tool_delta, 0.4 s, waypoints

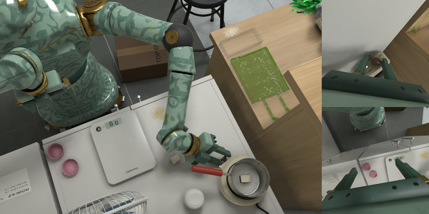R -310 793 289, 0 100 0, 92 0 39, 110. L 207 963 151, 82 54 -20, 57 -71 42, 39. Camera 997, 0 95 32, 100 -1 0

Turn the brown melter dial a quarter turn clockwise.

R500501500 L501501489501499501505
